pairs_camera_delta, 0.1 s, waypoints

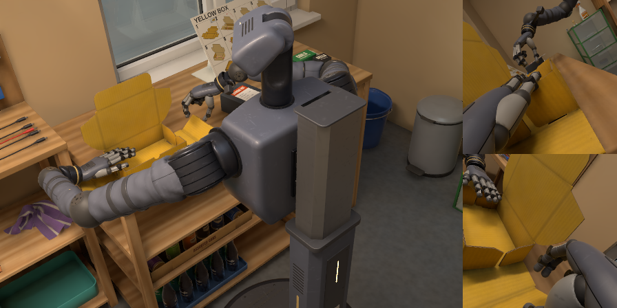R -121 -134 1766, -23 80 55, -97 -25 -4, 45, tips 15 17 124, 23 77 125, 6 77 125, -10 40 66, -22 39 59. L -367 85 1658, 52 46 72, -58 81 -9, 30, tips 56 -104 75, 27 -143 97, 5 -153 102, -18 -145 98, -40 -124 84. Base. Camera 1064, -6 -79 -62

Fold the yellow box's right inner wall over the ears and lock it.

R: position x=+20 y=-7 z=+12 rotation rx=-9.1 ry=+6.9 rz=+6.2 grip=+1 thumb thumb_x=+0 thumb_y=+0 thumb_z=+0 index index_x=+0 index_y=+0 index_z=+0 middle middle_x=+0 middle_y=+0 middle_z=+0 ring ring_x=+0 ring_y=-1 ring_z=+0 little little_x=+1 little_y=+1 little_z=+0 | L: position x=+2 y=+15 z=+7 rotation rx=-0.7 ry=-0.4 rz=+0.5 grip=+5 thumb thumb_x=+5 thumb_y=+5 thumb_z=+5 middle middle_x=+0 middle_y=+0 middle_z=+0 ring ring_x=+0 ring_y=+0 ring_z=+0 little little_x=-1 little_y=+5 little_z=+5 | base forward=+0 left=+0 turn_left=+0.0
